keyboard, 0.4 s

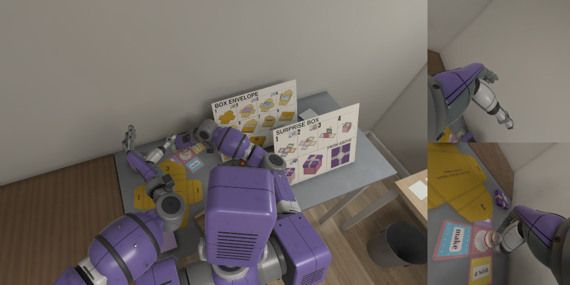R -133 1019 661, -6 94 34, -98 0 -18, 12, tips 15 29 124, 15 66 125, 7 45 63, -10 43 56. L -162 554 405, 19 3 98, 98 0 -19, 96, tips 15 12 123, 21 -106 124, 4 -106 125, -13 -107 122. Base. Camera 1080, 0 83 56, 100 0 0

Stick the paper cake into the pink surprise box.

R> f18 x12
